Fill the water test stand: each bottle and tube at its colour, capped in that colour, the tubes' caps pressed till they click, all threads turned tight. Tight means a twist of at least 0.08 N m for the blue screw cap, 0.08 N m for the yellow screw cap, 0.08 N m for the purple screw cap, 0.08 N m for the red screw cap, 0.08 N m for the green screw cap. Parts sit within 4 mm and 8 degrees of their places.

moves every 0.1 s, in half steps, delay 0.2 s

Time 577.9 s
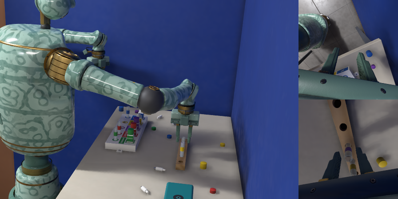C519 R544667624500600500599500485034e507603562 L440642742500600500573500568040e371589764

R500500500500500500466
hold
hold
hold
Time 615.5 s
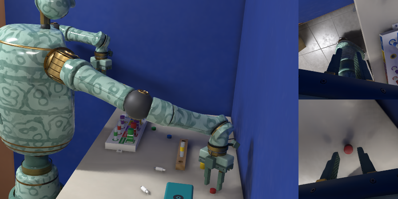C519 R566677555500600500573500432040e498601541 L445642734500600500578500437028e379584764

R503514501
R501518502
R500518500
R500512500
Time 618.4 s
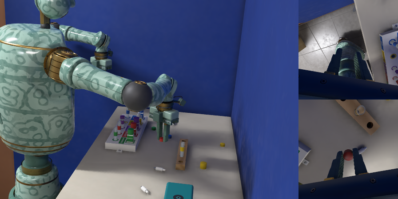C519 R520657607502600501573499432021e498593538 L445642734499600500578500437028e379584764

R421494591515500490500
R420496593515500490500
R422498592514500488500
R423500590512498489500
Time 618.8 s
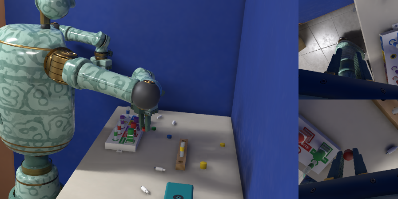C519 R503656627510599510573500432021e505595550 L445642734499600500578500437028e379584764

R422504588512500492500
R425508582510500493500
R442510562507500496500
R462512540
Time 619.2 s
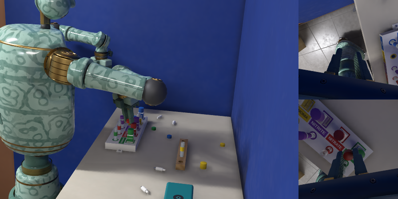C519 R485656648518597519573499432021e510599574 L445642734499600500578500437028e379584764

R481510519502500499500
hold
hold
R500498500
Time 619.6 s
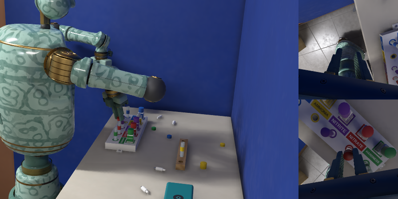C519 R476659658520596522573500432021e510602589 L445642734500600500578500437028e379584764

hold
R499504498
R499508498
R499510498
R499508498
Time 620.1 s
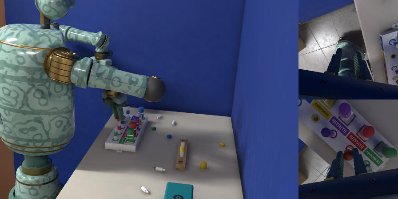C519 R476659658521595522573500432021e510602589 L445642734500600500578500437028e379584764

R500504500
R502502504
R502502504
R501504502
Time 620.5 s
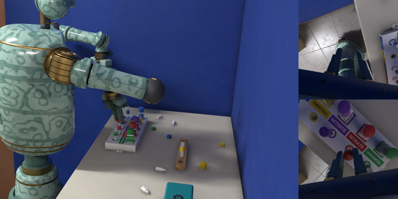C519 R476661658521595522573500432021e509604589 L445642734500600500578500437028e379584764

R499506498492500506500
R499506498480500517500
R498504501473500525500
R497504499471500526500
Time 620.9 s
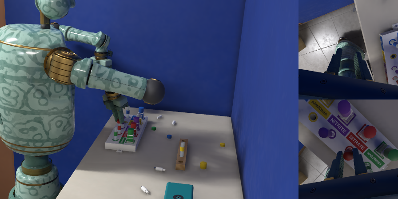C519 R477662658519596519573499432021e509604590 L445642734500600500578500437028e379584764

R499504498481500519500
R499508498
hold
R499500498
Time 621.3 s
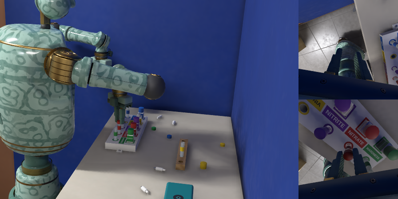C519 R477663659501600501573500432021e509601594 L445642734500600500578500437028e379584764

hold
hold
hold
hold
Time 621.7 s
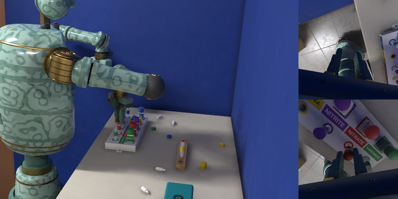C519 R476664658501600501573500432021e509601594 L445642734500600500578500437028e379584764

hold
R500500500500500500510
R500500500500500500507
R500498500
R499490498498500501500
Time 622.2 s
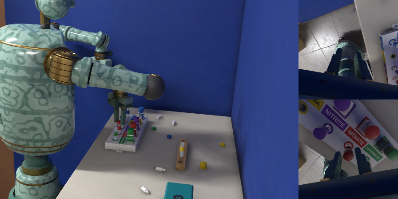C519 R477664658501600501573500432031e509601594 L445642734500600500578500437028e379584764

R497480499
R493480504497500499500
R488488508
R483496511
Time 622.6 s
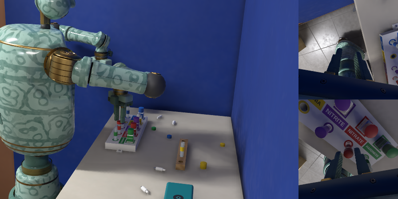C519 R476661659500600500573500432028e509600595 L445642734500600500578500437028e379584764

R482500514
R489510510
R496518502
R499522498
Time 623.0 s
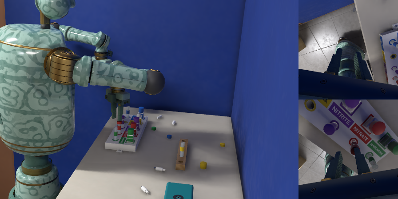C519 R473661661501600499573499432028e509598599 L445642734500600500578500437028e379584764

R499526498
R499526498
hold
hold
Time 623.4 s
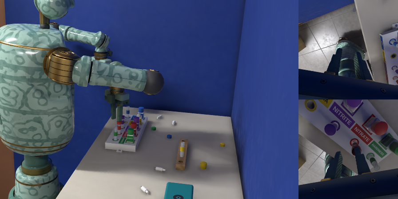C519 R473661661502600499573498432028e508599600 L444642733500600500578500437028e379584764

R501498497502500504516
R506470495
R527444484502498504500
R550438465501494502500e516464440
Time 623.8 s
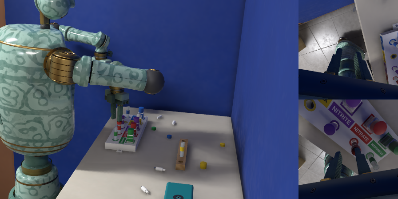C519 R473660661502600499573498432043e509598600 L445642734499600500578500437028e379584764

R570454448500490500500e513482417
R589468438500484500500
R599480435500478500500
R597490434500474500500
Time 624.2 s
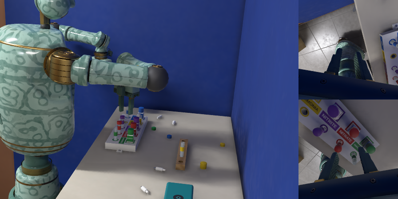C519 R486649652501600500577499436044e511592588 L445642734500600500578500437028e379584764

R598496433500468500500
R600502432499462498500
R598506433499458498500
R598510433499456498500
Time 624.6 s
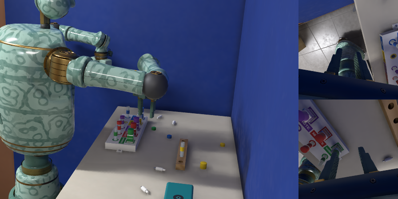C519 R508647637500600500589500455044e510592567 L445642734500600500578500437028e379584764

R597514434499456498500
R597518436499454498500
R596524437499456498500
R595532435499460498500
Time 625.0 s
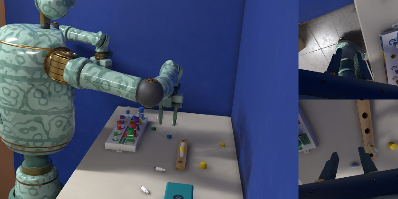C519 R529649622500600500599500487044e506595555 L445642734500600500578500437028e379584764

R595538435499466498500
R590546442500470500500
R582560449500476500500
R569570455501482497500
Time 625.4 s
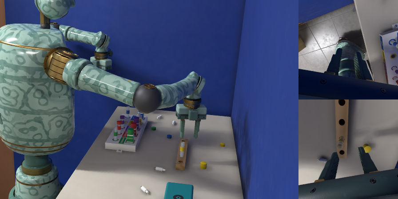C519 R550657608499600500599501516044e504599552 L445642734500600500578500437028e379584764

R542564472500488496500
R520554487498492496500
R508530498499496498500
hold
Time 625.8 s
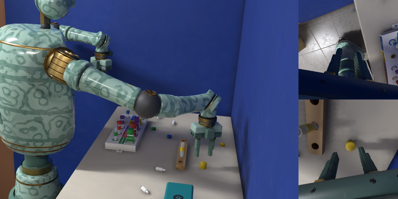C519 R563671599499600500596501528044e505605557 L445642734500600500578500437028e379584764

hold
R498500501
R498502501
R499510503
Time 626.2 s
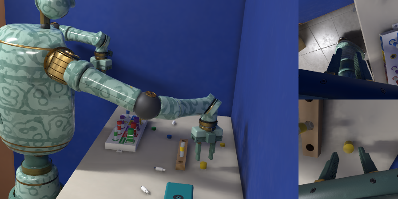C519 R563673599500600499596500529044e505607558 L445642734500600500578500437028e379584764

R501518506
R501526506502500499500
R499532503
R498528501
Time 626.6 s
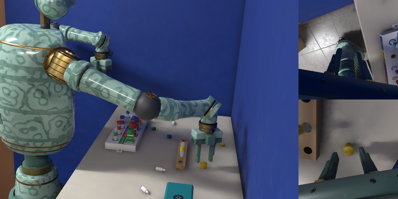C519 R564676600500600500596500529044e505608559 L445642734500600500578500437028e379584764

R500516500
R500508500
hold
hold
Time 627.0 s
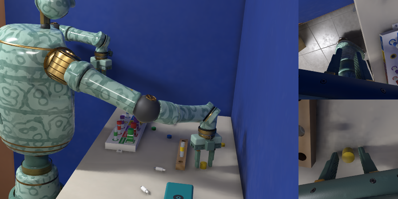C519 R564681600500600500596500529044e504611561 L445642734500600500578500437028e379584764

hold
R499498498500500500460
R500498500500500500460
R498498501500500500464
hold
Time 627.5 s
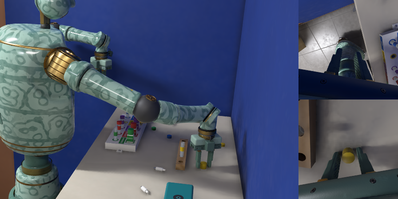C519 R564681600500600500596500529025e504611561 L445642734500600500578500437028e379584764

R499486498
R500460500
R492432511500496500500
R480412526500488500500
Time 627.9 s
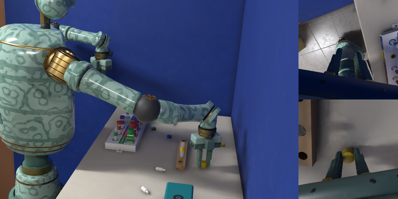C519 R564679600500600500596500529025e504610561 L445642734499600500578500437028e379584764

R464416548500472500500
R447432568498454501500
R435448583499434503500
R431460592501416502500
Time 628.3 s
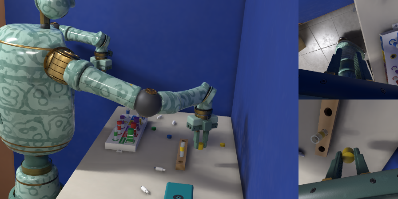C519 R558662608501600500590499544025e505604557 L445642734500600500578500437028e379584764

R427470594501400502500
R428476596501390502500
R430482595501388502500
R429486593500388500500
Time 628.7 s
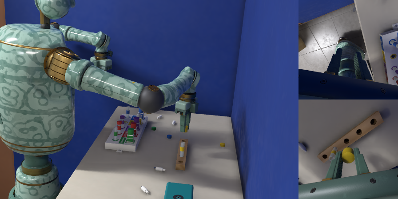C519 R543654628500600500542500591025e507603563 L445642734499600500578500437028e379584764

R425490595500388500500
R427494594501388502500
R428498596501388502500
R430502595503388501500
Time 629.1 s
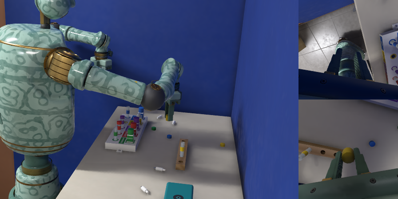C519 R527651649500600499458501591025e509606578 L445642734499600500578500437028e379584764

R429506593502392499500
R429508593502396499500
R430514590502410499500
R432522587502428499500e453532587
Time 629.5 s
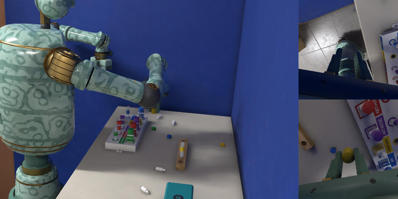C519 R512652671500600499404500528025e506611598 L445642734499600500578500437028e379584764

R446526573500448500500e452530572
R462532549500468500500
R480524526502482499500
R493512508
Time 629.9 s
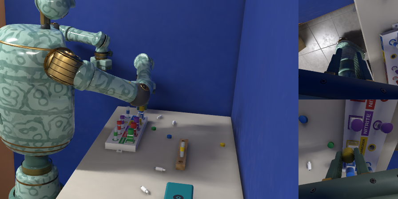C519 R499657689500600498402500478025e496617617 L445642734500600500578500437028e379584764

hold
hold
hold
hold
hold
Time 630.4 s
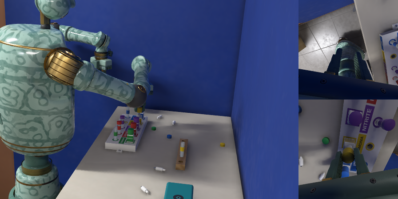C519 R497660691501600499404500473025e493619620 L445642734500600500578500437028e379584764

R501498497
R503498496
hold
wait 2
R496504500502474499500
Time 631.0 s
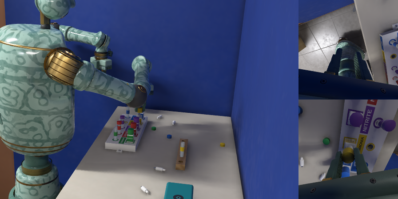C519 R497660690501600499404500473025e493619620 L445642734500600500578500437028e379584764

R494508501502446499500
R496510500500438500500
R498512501500442500500e471534506
R500514500502464499500e453554513
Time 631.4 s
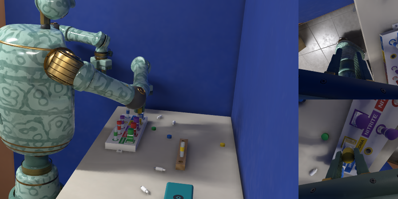C519 R497661690501600500414501449025e492621620 L445642734500600500578500437028e379584764

R499514498500488500500e443554516
R499510498e443544521
R501506497499508498500e449532520
R501504497499540498500e489508501
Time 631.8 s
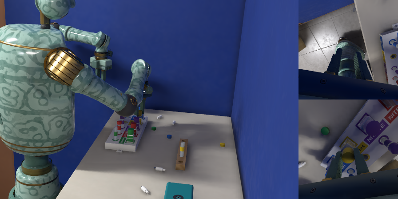C519 R496664691500600500428500431025e484630622 L445642734500600500578500437028e379584764

R499502498500574500500e536478483
R499502498500598500500e543474482
R499502498500612500500
R499502498500618500500
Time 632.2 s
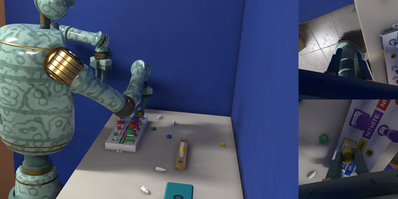C519 R496665690501600500407501464025e481631623 L445642734500600500578500437028e379584764

R499502498500618500500
R499502498500618500500
R499502498500616500500e504496498
R500502500500616500500
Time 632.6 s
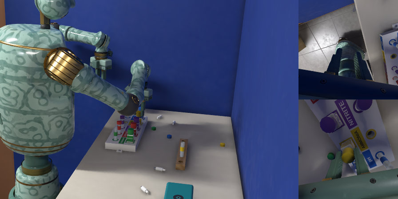C519 R496665690501600500413501550025e486629621 L445642734500600500578500437028e379584764

R500502500500616500500
R501502497500618500500e505496497
R501502497500618500500
R502502499500616500500
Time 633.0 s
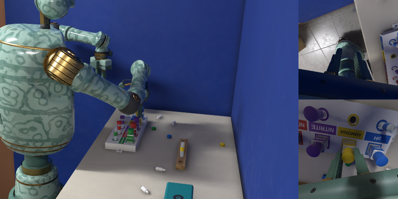C519 R496665690501600500484500599025e487627621 L445642734500600500578500437028e379584764

R500502500500616500500
R502502499500618500500e506496499
R501502497500614500500
R501502497500616500500
